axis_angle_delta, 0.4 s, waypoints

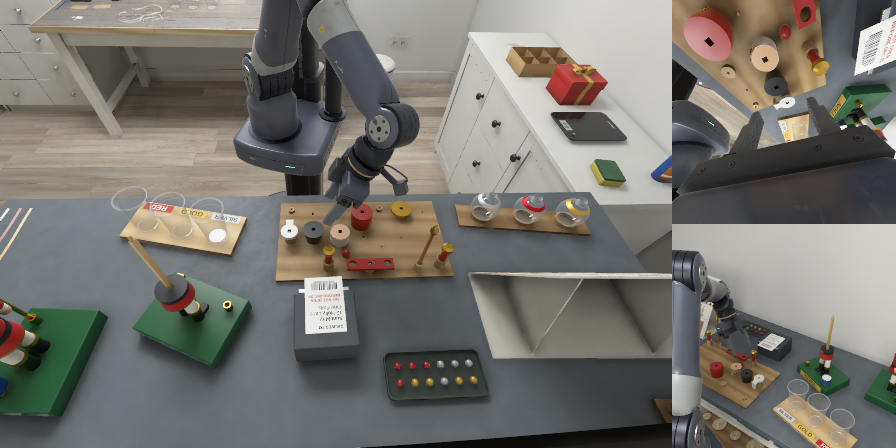R 407 270 146, 12 -42 -90, 98 20 3, 65. Base. Camera 839 378 667, -59 -13 -79, -25 97 3

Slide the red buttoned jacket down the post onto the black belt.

position: -6.3 5.2 -2.2; rotation: -0.13 0.10 -0.99 14.2
